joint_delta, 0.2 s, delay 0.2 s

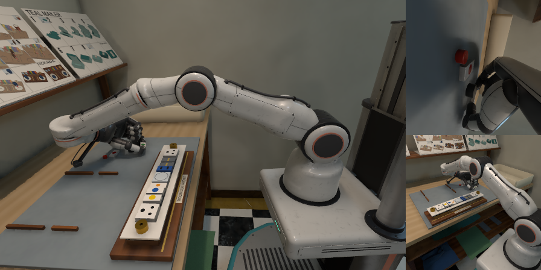R joints 6 60 52 -101 131 7, 613 -246 16, -81 -19 -55, 23 -97 -1, 22, tips 23 37 154, 24 96 156, 9 63 95, -14 59 85, -30 57 77. Torso joints 362. Base. Camera 371 519 429, 1 -90 -45, -100 2 -6

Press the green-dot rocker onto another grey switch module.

R500500501500500502506t500496500i500504500m500500499r500500500l500500499
